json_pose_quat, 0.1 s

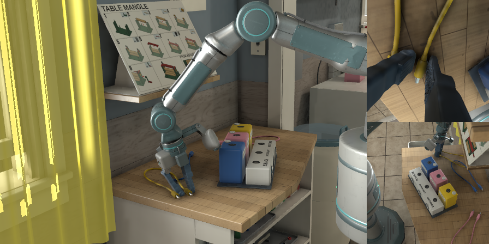R 561 243 14, -15 -25 -96, -48 -82 29, 21. Base. Camera -259 1395 596, 57 -78 -25, -82 -58 -4
{"arm": {"position": [0.561, 0.243, 0.014], "rotation": [0.143, 0.954, -0.260, -0.042], "gripper": 0.021}, "base": [0.000, 0.000, 0.000]}

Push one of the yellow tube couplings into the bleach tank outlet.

{"arm": {"position": [0.560, 0.241, 0.011], "rotation": [0.145, 0.954, -0.260, -0.042], "gripper": 0.022}}
